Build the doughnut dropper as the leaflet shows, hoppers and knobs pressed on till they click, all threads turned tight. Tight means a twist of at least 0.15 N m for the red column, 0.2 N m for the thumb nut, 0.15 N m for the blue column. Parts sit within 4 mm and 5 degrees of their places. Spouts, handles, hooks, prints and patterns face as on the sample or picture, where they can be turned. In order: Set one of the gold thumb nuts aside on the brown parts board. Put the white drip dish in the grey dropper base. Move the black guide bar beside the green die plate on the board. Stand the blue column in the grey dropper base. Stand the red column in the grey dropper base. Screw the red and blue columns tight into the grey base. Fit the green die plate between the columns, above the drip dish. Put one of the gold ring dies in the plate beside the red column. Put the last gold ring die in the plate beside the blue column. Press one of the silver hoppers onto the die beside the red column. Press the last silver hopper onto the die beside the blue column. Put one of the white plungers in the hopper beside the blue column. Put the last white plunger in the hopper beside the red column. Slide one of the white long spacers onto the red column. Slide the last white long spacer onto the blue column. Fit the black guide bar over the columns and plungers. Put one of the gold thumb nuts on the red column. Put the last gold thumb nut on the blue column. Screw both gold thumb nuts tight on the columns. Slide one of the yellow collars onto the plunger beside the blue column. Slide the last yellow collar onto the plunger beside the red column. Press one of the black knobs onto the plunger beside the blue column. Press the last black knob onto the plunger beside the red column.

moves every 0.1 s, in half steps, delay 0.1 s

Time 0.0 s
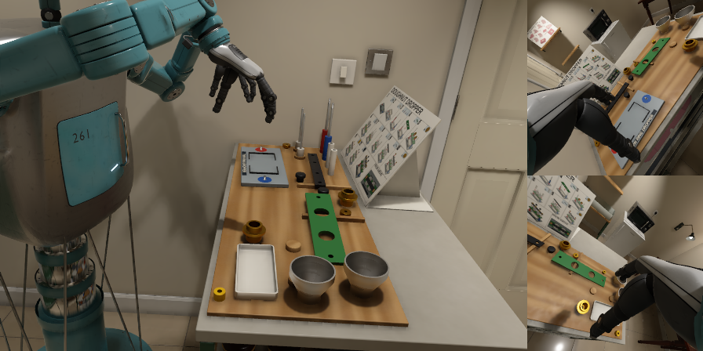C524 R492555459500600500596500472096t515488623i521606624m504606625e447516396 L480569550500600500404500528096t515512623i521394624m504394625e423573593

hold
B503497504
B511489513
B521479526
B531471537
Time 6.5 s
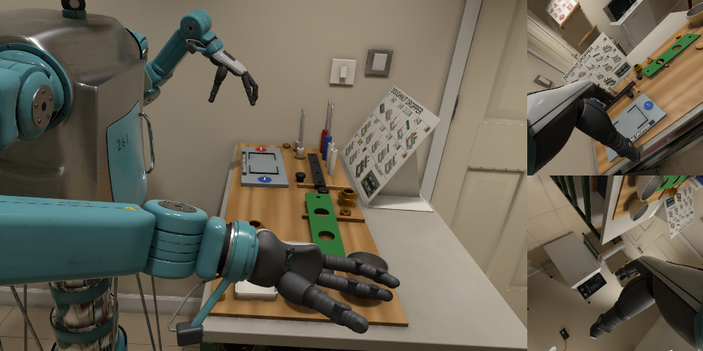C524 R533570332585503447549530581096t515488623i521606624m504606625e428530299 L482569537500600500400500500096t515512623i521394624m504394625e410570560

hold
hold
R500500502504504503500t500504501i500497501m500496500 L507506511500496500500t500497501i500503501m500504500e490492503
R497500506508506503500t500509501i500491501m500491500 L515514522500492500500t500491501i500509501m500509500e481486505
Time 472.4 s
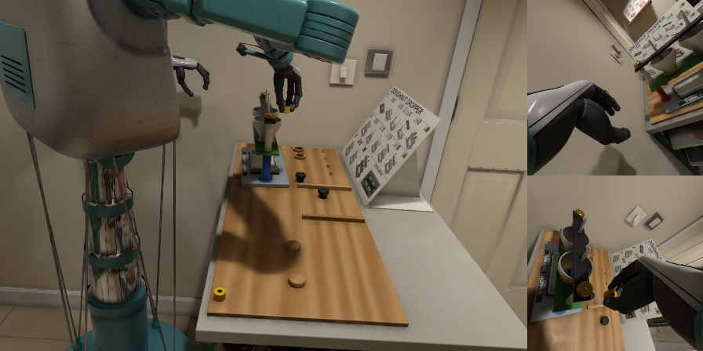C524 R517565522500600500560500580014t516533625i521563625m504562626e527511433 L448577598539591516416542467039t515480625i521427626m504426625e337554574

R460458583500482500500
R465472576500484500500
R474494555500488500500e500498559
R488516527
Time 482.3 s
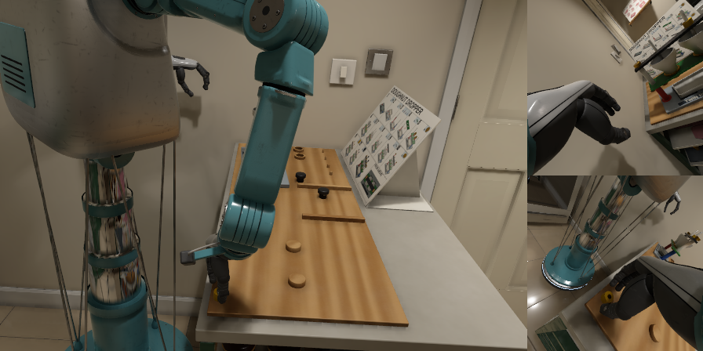C524 R488622398500600500470500596039t515520625i521574625m504574625e508509398 L448577598539591516416542467039t515480625i521427626m504426625e337554574

hold
hold
hold
Rt500507500i500495500m500495500
hold
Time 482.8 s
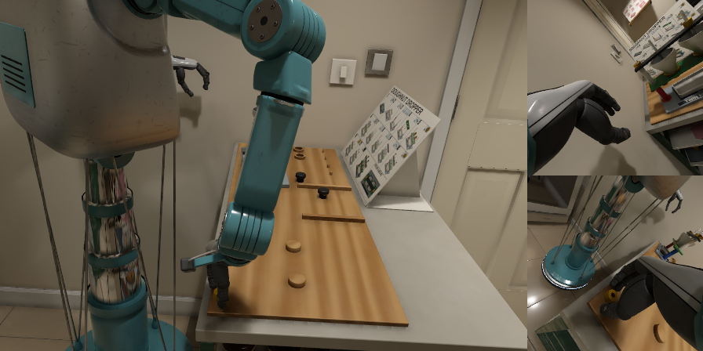C524 R488623398500600500471500596037t515521625i521573625m504573625e508509398 L448577598539591516416542467039t515480625i521427626m504426625e337554574

Ri500495500m500495500
Rt500505500i500495500m500495500
Rt500505500i500495500m500495500
Rt500505500i500495500m500495500
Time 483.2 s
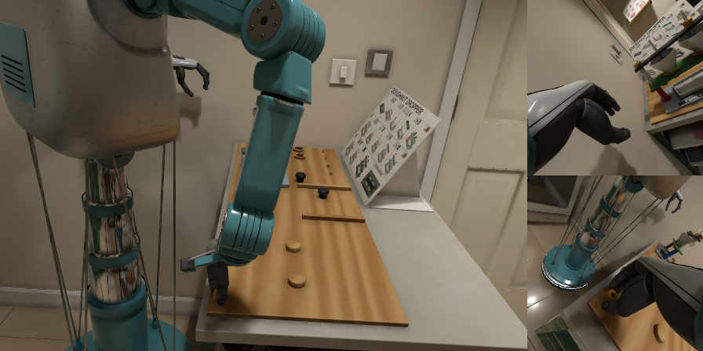C524 R488623398500600500471500596023t515529625i521566625m504566625e508509398 L448577598539591516416542467039t515480625i521427626m504426625e337554574

Rt500505500i500495500m500495500
Rt500505500i500495500m500495500
Rt500501500i500497500m500495500
Rt500504498i500498499m500499499
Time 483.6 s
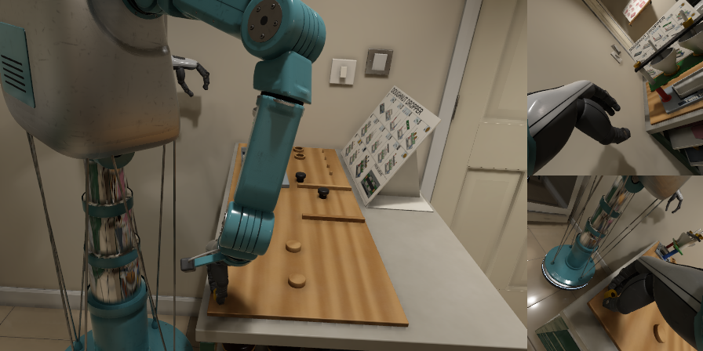C524 R488623398500600500471500596016t515531625i521562626m504562626e508509398 L448577598539591516416542467039t515480625i521427626m504426625e337554574

Rt501509497i500495498m500498498
Rt501515495i500493497m500497498
R500494500i500492497
R500480500
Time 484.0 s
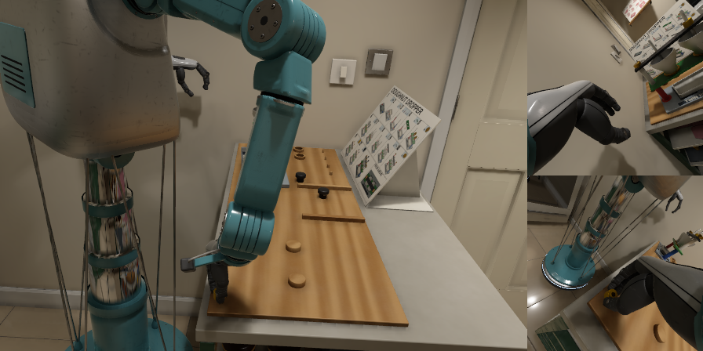C524 R488623398500600500471500596013t516534624i522561625m504562625e508509398 L448577598539591516416542467039t515480625i521427626m504426625e337554574

R504464515498502500500i499492498m500495498
R511450540500504500500i499493498
R519446565500506500500
R525452584500508500500
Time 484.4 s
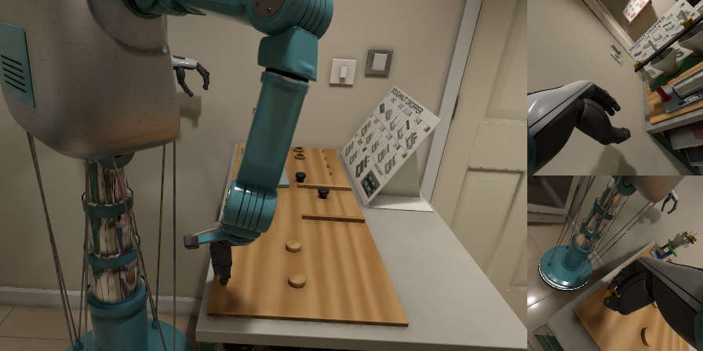C524 R489615403500600500472500596013t515534624i522561625m504562625e509501398 L448577598539591516416542467039t515480625i521427626m504426625e337554574

R527456595500508500500
R529458599502508500500
R529458599502508500500
R527460597502510500500
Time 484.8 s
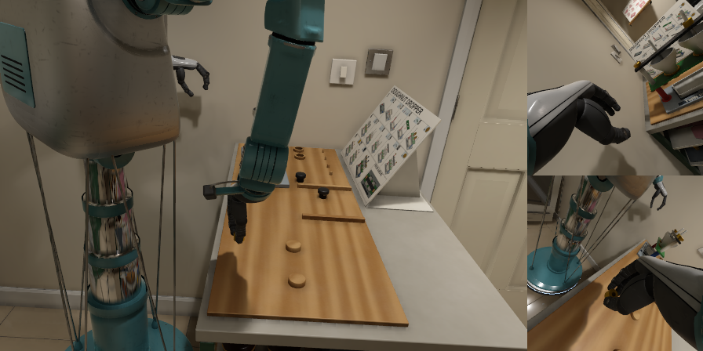C524 R495605424500600499478501598013t515534624i522561625m504562625e510488400 L448577598539591516416542467039t515480625i521427626m504426625e337554574

R527460597502510500500
R527458599500510500500
R529458599500508500500
R527458599502508500500
